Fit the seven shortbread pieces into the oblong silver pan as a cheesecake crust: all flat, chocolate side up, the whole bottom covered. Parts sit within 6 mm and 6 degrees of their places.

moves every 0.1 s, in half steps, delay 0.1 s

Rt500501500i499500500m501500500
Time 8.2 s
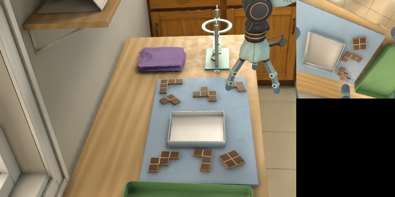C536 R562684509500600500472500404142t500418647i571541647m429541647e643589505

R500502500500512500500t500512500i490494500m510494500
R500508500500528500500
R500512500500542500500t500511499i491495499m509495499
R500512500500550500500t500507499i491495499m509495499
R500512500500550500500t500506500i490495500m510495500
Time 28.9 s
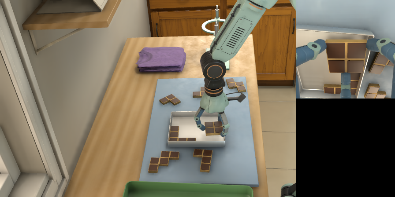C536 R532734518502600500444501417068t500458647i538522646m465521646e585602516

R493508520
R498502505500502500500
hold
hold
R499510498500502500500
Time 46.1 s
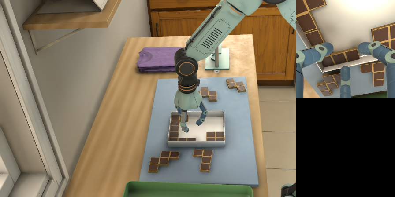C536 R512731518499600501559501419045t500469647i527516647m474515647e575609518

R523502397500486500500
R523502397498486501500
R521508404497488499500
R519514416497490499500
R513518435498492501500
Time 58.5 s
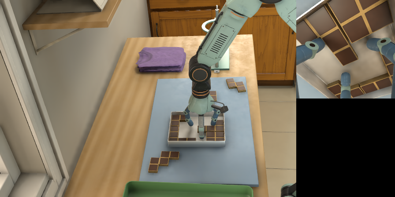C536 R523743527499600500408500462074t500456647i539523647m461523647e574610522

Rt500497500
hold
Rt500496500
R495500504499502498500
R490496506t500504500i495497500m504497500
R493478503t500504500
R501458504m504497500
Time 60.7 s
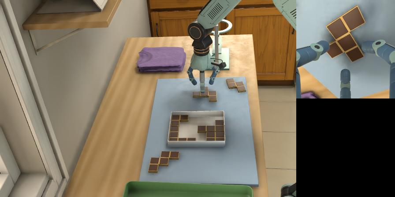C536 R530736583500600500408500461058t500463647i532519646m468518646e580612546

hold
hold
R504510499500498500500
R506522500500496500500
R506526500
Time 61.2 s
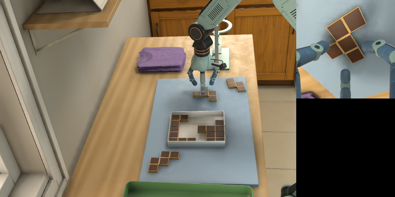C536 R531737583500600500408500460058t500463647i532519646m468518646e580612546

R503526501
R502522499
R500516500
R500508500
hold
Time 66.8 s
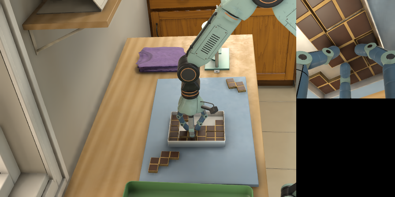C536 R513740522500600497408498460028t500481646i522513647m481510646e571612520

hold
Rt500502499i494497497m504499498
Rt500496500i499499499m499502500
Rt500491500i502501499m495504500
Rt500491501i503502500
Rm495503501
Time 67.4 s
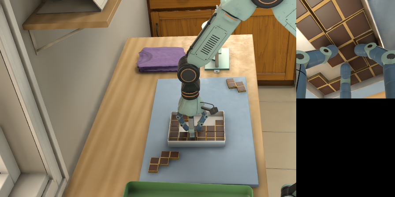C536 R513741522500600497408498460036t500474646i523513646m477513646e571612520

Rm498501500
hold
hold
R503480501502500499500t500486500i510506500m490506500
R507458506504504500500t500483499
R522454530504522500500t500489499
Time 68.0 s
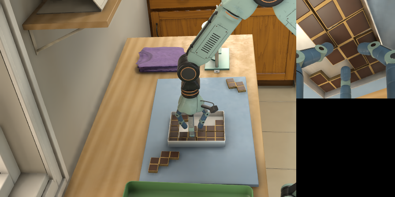C536 R514737523500600498408499461050t500466647i528516647m472516646e572611520

R538462558504542499500t500498500
R551478581501558497500
R559494591499564498500
R562500594500568500500
R562500594502568499500
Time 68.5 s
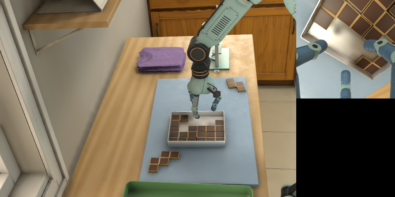C536 R526731541500600499400500506064t500460647i534520647m466520646e582605525

R561500592501568497500
R560500595502568499500
R560500595502568499500
R562500594500568500500
R562502594499566498500
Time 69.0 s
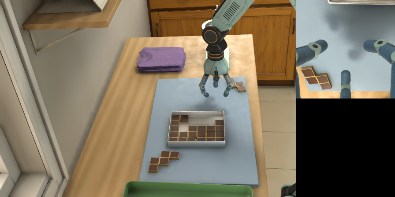C536 R542731567499600499424500565064t500460647i535520647m466520646e589602535

R561504592501566497500
R554512584502560499500
R547518572502552499500
R533520554502538499500
R522518534502524499500
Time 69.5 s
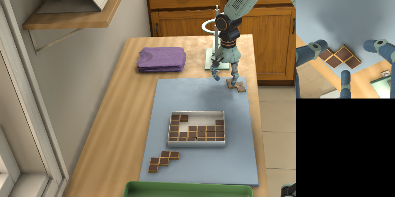C536 R557734589499600499470501595064t500460647i535520647m466520646e593604545

R511512517502512499500
hold
hold
hold
R503510501
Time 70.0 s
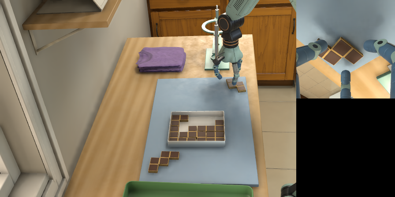C536 R559736592500600500477500597064t500460647i535520647m466520646e593606549

R504520500500498500500
R504526500
R503526501
R501520502
R500514500t500501500
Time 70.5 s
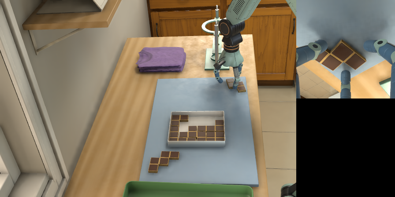C536 R560741593500600500476500597064t500460647i535520647m466520646e591608551

R502508499t500504499i495497499m505497499
Rt500505500i496498500m504498500
R504500500t500505500i496498500m504498500
R504500500t500502500i498499500m502499500
R504500500t500506498i492495498m507496498
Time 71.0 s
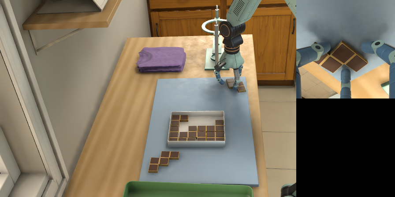C536 R560743593500600500476500597055t500465647i531518646m469518646e590609552

Rt500505500i496498500m503498500
R504500499i497498501m503498501
R504500499t500507501i494496501m506496501
Rt500511501i491495501m509495501
Rt500512500i490494500m510494500
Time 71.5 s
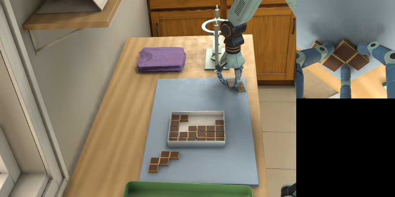C536 R561743593499600500476500597040t500473647i524514647m476514647e591609552

Rt500509500i489494500m510494500
Rt500503498i497498498m503497498
Rt500505496i493496495m507495495
R503504501i494497495m506496495
R502498499t500503498i494497496m507496496
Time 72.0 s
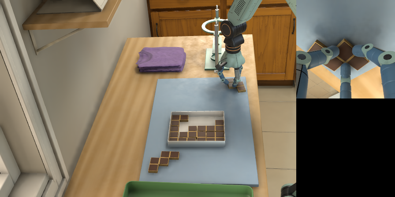C536 R561742593499600500476500597027t500480645i519510646m480511647e591608552

R500488500t500504498i492496496m508495496
R500476500t500503499i494498497m507496497
R500466500i494498498
R500464500m507497497
R500466500
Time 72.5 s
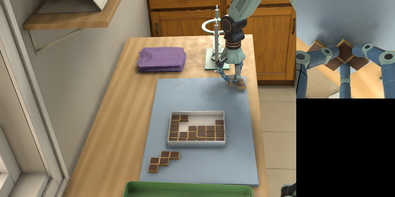C536 R561737592499600500476500597027t500480645i519510646m480511646e593606550

R500480500
hold
R500500500499500498500
hold
hold
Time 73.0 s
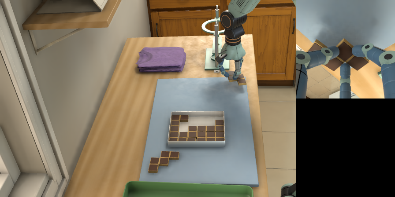C536 R561733592500600500476500597027t500480645i519510646m480511646e595604548

R489494483500486500500
R476490460500472500500
R465486436500456500500
R457484422499444498500
R451484412499438498500
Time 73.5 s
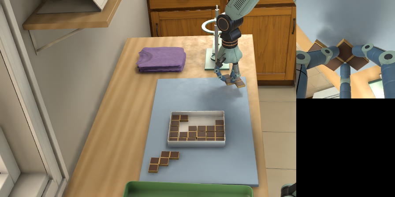C536 R556731582500600500453500588027t500480645i519510646m480511646e594602543

R448490404497434499500
R445494401497430499500t500504499i493497497m508496497
R445498401497430499500t500505498i492496496m509495496
R445500401496430500500t500506498i490496496m510495496
R446504403496432501500
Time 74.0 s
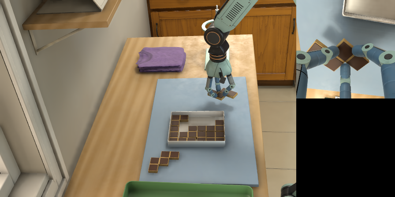C536 R542729556502600500410502543027t500480646i519509646m480511646e591600531

R451512412496438501500
R458518424497446499500
R468522444497460499500
R479520461498474501500
R490512480498486501500
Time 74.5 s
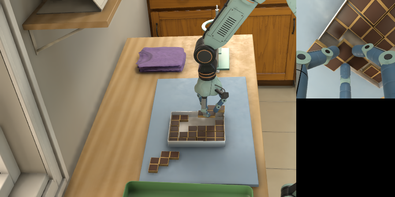C536 R530733535503600500400503493027t500480646i519510646m480511646e583604524

hold
R500500500498500501500
hold
hold
hold
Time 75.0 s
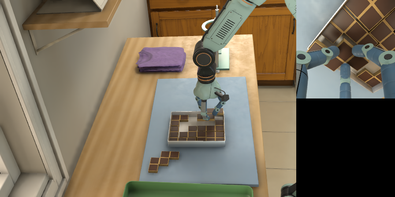C536 R530734535503600499400503491027t500480646i519510646m480511646e582604524

R498504501
R497508499
R497510499
R500510500
R501510502
R503510501
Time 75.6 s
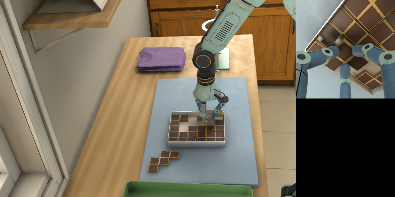C536 R529736535503600499400503491027t500480646i519510646m480511646e581605524

R501510502
R501510502
R500512500
R500512500
R500510500
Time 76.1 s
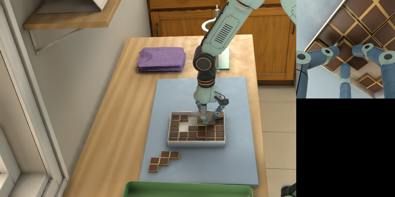C536 R530739535503600499400503491027t500480646i519510646m480511646e579607525

R500508500
R501506497
Ri491496496
R499500498t500502499i494498497m507497497
Rt500497500i501501499m501500499
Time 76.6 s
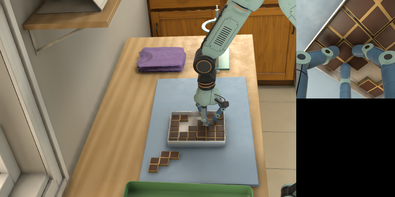C536 R530741535503600499400503491027t500480646i519510646m480511646e578607525

Rt500493501i505504501m497502500
Rt500492501i506505501m496503500
Rm496503501
hold
hold
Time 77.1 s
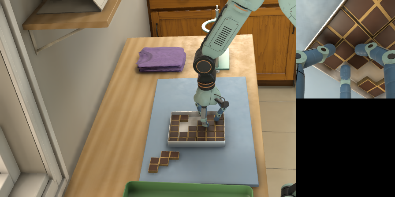C536 R530741535503600499400503491038t500473646i523513646m477513646e578607525

Ri502502501
hold
Rt500501500
hold
Ri502501501
R500498500t500494500i508504501m495503500
R500480500501500502500t500487500i515508500m489506500
R496462495501502504500i513507500
R475454480501514504500t500493500i506503499m493504500
R451460461501526502500i500500499
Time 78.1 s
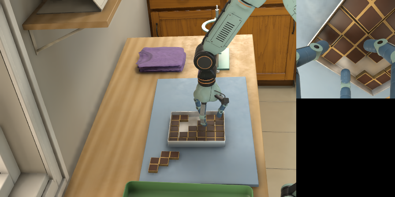C536 R529735534501600499400501493063t500461647i536521647m467519647e581605524

R432478445501536502500i498499500
R422494436500544500500
R416498432500546500500
R415500430500546500500
R416500432498546501500
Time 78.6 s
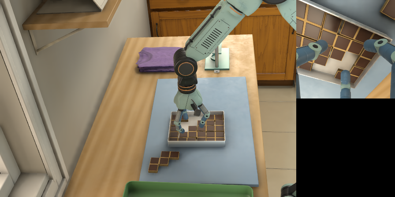C536 R507731516501600501406501534064t500460647i535520647m465520647e572611516

R417502434498546501500
R416502432499546503500
R418504433499546503500
R428512440499540503500
R438520451501534502500
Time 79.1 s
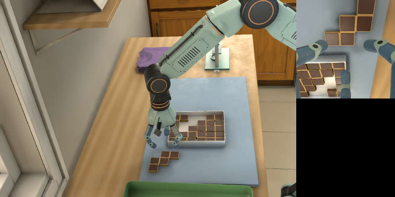C536 R487731499501600500426501567064t500460647i535520647m465520647e561622509

R453520462501526502500
R469518475499518503500
R485510489
R495504498
R500500500
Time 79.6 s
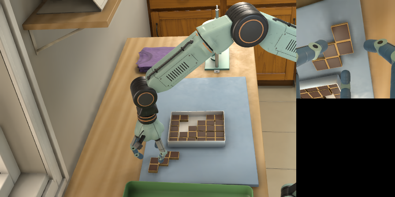C536 R477736492500600500439500579064t500460647i535520647m465520647e553632504

R500500500500500500500
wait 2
R500512500
R500522500
R499528498
R497526499
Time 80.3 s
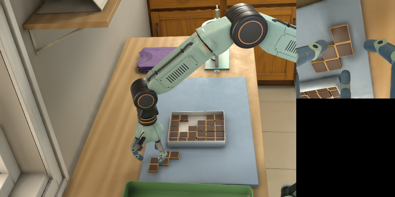C536 R477739492500600500439500579064t500460647i535520647m465520647e552634504

R498520501
R500514500i499500500m501500500
R502508499t500504499i495497499m505497499
R504504499t500505500i496498500m504498500
R504500500t500502500i499499500m501499500
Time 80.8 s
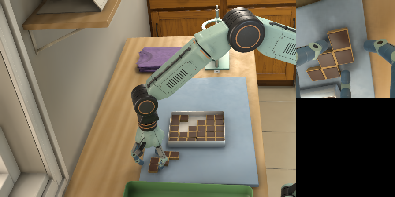C536 R477743492500600500439500579062t500461646i534520647m466519647e551636504

R504500500t500503500i496498499m504498499
R504500500t500504500i496498500m504498500
R504500499t500503499i496498499m504498499
R504500499t500504501i497498501m502498501
R504500499t500500501i500500501m500500501
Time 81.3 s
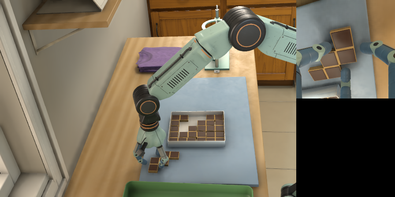C536 R479743492500600500439500579049t500467646i528516646m472516646e552635504

Rt500503499i496498499m504498499
Rt500503500i498499500m503499500
Rt500504499i495497499m504497499
Rt500506499i493496498m507496498
Rt500508500i492495500m507495500
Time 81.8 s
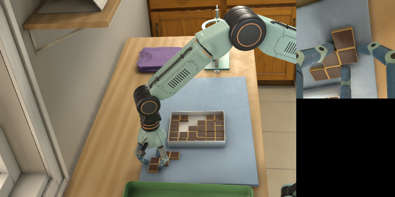C536 R479743491500600500438500579042t500471646i525515646m475515646e552635504

Rt500510501i491495501m509495501
Rt500507501i498499502m499501502
Rt500500499i499499499m501499499
R500504500t500501497i496498496m504498496
R500498500m505497497
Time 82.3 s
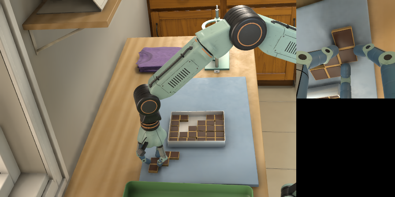C536 R479742491500600500439500579030t500478647i520512647m479512647e552635504

R500488500t500506498i492495497m509495497
R500476500t500507499i492495498m508495498
R500466500t500508498m509495497
R500464500t500509497i491494496m510494496
R500466500i490494495
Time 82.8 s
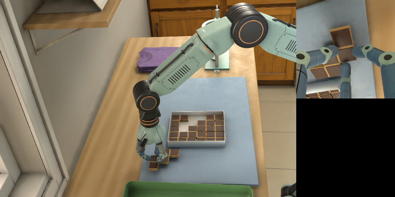C536 R479738491500600500439500579026t500478646i517511646m482511646e553632504

R500480500
hold
R500500500
hold
R501498504
R511494517
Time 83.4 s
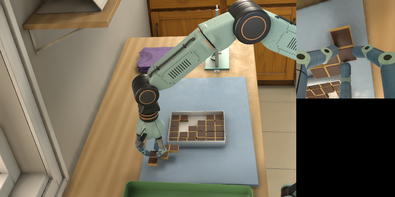C536 R479733491500600500439500579026t500478646i517511646m482511646e555630504

R523488536
R537482557500498500500
R547482572501498497500
R555486586
R557490592502498499500
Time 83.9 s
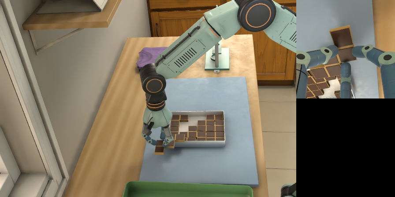C536 R486730503500600500438500578026t500478646i517511646m482511646e560623510

R558496595502498499500
R557500594503498497500
R552510585
R544518571
R533520554
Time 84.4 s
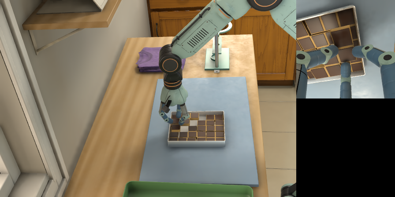C536 R501730528501600501437500577026t500478646i517511646m482511646e569614521

R522516534
R511510517
hold
hold
R502500499502498499500
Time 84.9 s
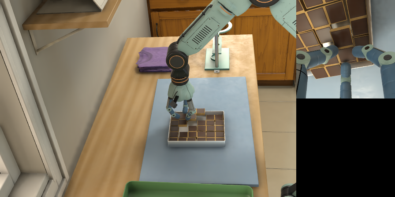C536 R507733536501600502437500577026t500478646i517511646m482511646e570613524

hold
R500500500
hold
R499504498
R500508496
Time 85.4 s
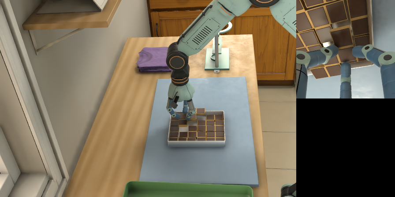C536 R507734536502600502436499577026t500478646i517511646m482511646e570613524

R501510497
R502512499
R500512500
R501510502
R499510503
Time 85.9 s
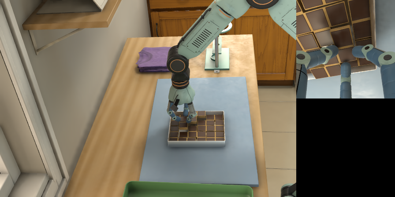C536 R507737536502600502436499577026t500478646i517511646m482511646e569614524

R501510502
R500508500
R500508500
R500506500
R500506500
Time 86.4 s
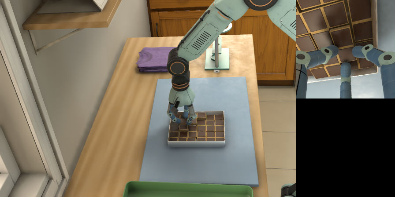C536 R507739536502600502436499577026t500478646i517511646m482511646e568616525

R500508500
R500510500
Rt500505498i494496497m506496497
Rt500499499i501500499m499500499
Rt500494500i506503500m494503500
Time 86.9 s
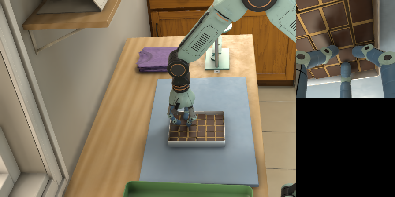C536 R507741536502600502436499577026t500478646i517511646m482511646e567617525

Ri507503501m493503501
Rt500494501i507503501m494503501
hold
Ri503502501m499501500
Ri502501501
R500492500i502501501
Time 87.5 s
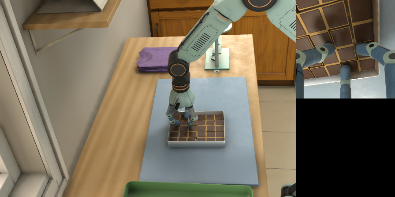C536 R507741536502600502436499577039t500472646i524513646m475514647e567617525

R500476500
R504456499t500501500i500501500
R512440498i499500500
R526430494t500490500i509505500m491505500
R548426490498500501500t500486500i511506500m488507500
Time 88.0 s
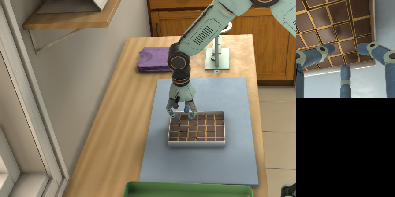C536 R508732536501600502436499577041t500472647i525515647m475514647e572612524

R564432488t500488500m490506500
R574438486498500501500
R574446486
R566456487497500499500
R552464491
